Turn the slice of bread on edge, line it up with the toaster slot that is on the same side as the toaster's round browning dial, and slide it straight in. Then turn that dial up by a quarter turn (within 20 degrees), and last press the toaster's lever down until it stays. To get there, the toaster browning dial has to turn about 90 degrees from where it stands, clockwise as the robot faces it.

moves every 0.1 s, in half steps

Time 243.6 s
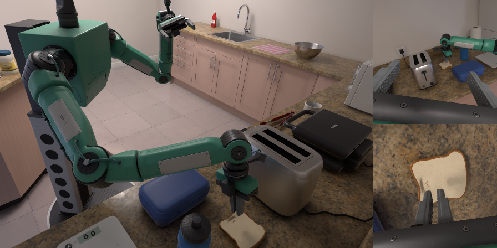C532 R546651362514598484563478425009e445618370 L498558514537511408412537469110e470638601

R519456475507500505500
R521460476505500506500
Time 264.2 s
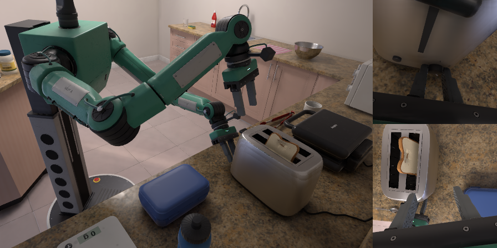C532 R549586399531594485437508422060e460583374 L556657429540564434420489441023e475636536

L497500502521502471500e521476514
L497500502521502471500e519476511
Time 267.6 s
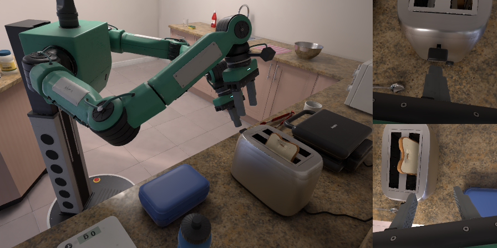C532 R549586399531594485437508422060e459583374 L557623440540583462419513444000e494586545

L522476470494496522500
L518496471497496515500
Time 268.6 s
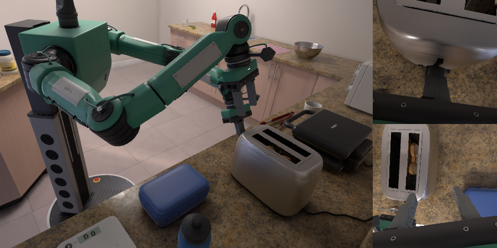C532 R549586399531594485437508422060e460583374 L561636434530587460419500441000e490593532

L497536505
L497516502
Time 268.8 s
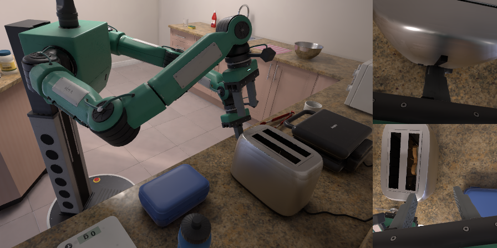C532 R549586399531594485437508422060e460583374 L562642434529587460419500441000e490595532

hold
hold
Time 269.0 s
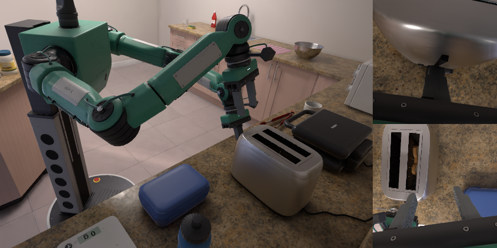C532 R549586399531594485437508422060e460583374 L562642434530587460419500441000e490595532

hold
hold
L494496505
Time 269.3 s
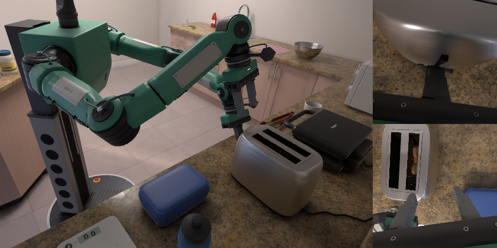C532 R549586399531594485437508422060e460583374 L562642434530587460419501441000e490595532

L492486509501500502540
L486466518500500500540
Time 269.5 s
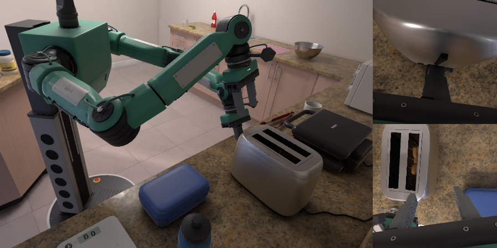C532 R549586399531594485437508422060e459583374 L561641435529587460419500441007e490595533

L478446527500500500540
L471436538498500501531
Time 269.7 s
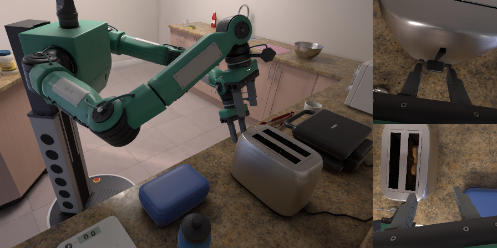C532 R549586399531594485437508422060e459583374 L559636437530587460419501441048e492592538

L466430544
L466432547
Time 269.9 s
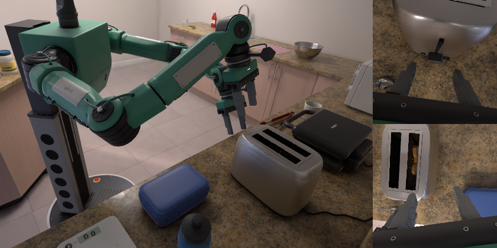C532 R549586399531594485437508422060e459583374 L556628442530587460419500441060e494590546

L468436543
L475454533
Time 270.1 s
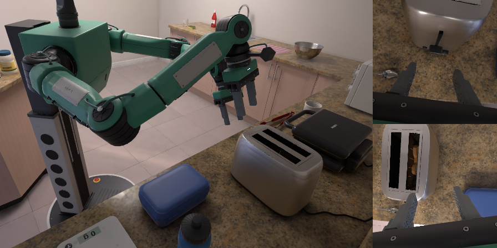C532 R549586399531594485437508422060e459583374 L552621447530586459419500441060e495587552

L483470524
L491484512
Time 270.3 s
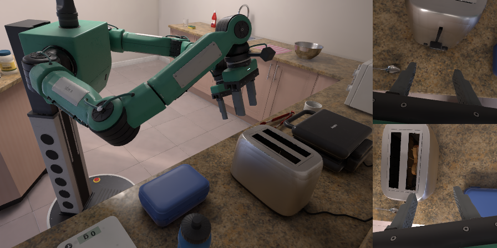C532 R549586399531594485437508422060e459583374 L551618449530587459419500441060e496585555

hold
hold
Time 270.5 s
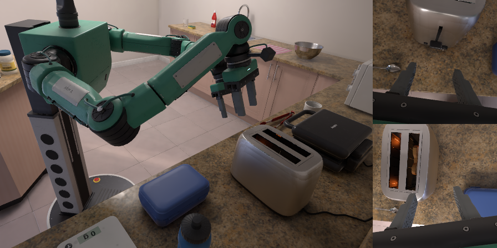C532 R549586399531594485437508422060e459583374 L550617449529587460419500441060e496585555

hold
hold
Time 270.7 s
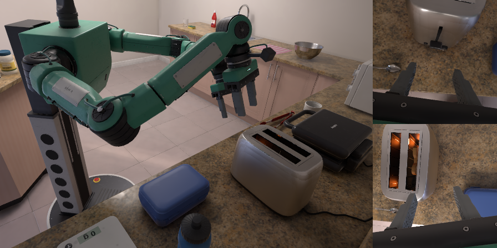C532 R549586399531594485437508422060e459583374 L550617449529587460419500441060e496585555

hold
hold
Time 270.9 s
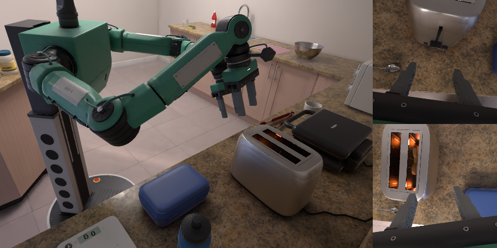C532 R549586399531594485437508422060e459583374 L550617449529587460419500441060e496585555

hold
hold
